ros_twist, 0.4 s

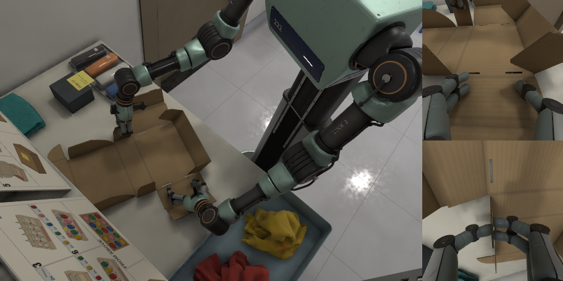R 558 -237 58, 24 10 -97, -2 99 10, 0, tips 0 -8 128, 12 7 130, -12 7 130. L 431 50 23, 6 -81 -59, -100 0 -10, 80, tips 0 49 145, 12 -48 146, -12 -48 146. Base. Camera 651 416 1080, -33 -40 -86, -88 45 12

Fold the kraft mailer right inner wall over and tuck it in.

right_twist: {linear: {x: -0.001, y: 0.000, z: 0.001}, angular: {x: 0.00, y: 0.00, z: 0.00}}
right_gripper: {position: 0.000}
right_thumb: {thumb_x: 0.000, thumb_y: 0.000, thumb_z: 0.000}
right_index: {index_x: 0.000, index_y: 0.000, index_z: 0.000}
right_middle: {middle_x: 0.000, middle_y: 0.000, middle_z: 0.000}
left_twist: {linear: {x: -0.001, y: 0.001, z: -0.033}, angular: {x: 0.00, y: 0.00, z: 0.00}}
left_gripper: {position: 0.080}
left_thumb: {thumb_x: 0.000, thumb_y: 0.003, thumb_z: 0.002}
left_index: {index_x: 0.000, index_y: 0.000, index_z: 0.000}
left_middle: {middle_x: 0.000, middle_y: 0.000, middle_z: 0.000}
cmd_vel: {linear: {x: 0.000, y: 0.000}, angular: {z: 0.000}}
